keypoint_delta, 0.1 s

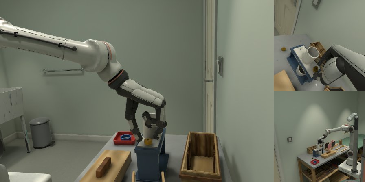R 18 271 642, 0 100 0, 98 0 18, 18, tips 21 38 177, 22 94 178, 9 62 106, -14 57 93, -30 56 84. Camera 1245, -1 19 98, 100 6 0

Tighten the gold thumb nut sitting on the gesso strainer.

R501511500495500499504500501t500499500i499501500m499500500r500500500l501500500
